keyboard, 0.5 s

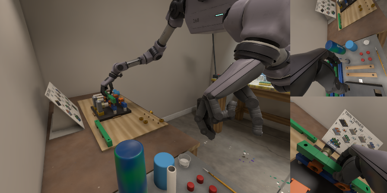R -304 320 1025, -2 100 0, -84 -2 -54, 18, tips 15 30 124, 22 63 125, 5 63 125, -12 42 56, -28 40 50. L 171 168 249, 16 93 -34, 87 -30 -40, 65, tips 15 -7 125, 24 -86 125, 5 -87 125, -11 -40 66, -27 -37 60. Base. Camera 466, -2 32 95, 100 5 0

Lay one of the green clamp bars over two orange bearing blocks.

R> f3 s1 x15
